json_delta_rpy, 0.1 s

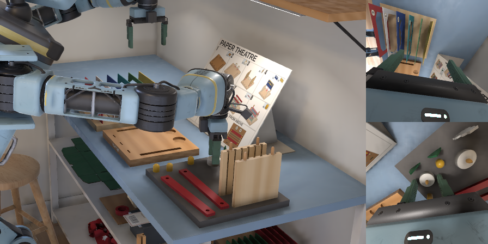R 615 -222 825, 0 0 -100, -28 -96 0, 50. L 589 290 1027, 0 -1 -100, 100 7 0, 110. Base. Camera -74 -1633 1535, 36 86 -36, 93 -37 3

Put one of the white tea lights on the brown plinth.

{"right": {"position": {"x": 0.2, "y": -0.2, "z": -1.4}}}
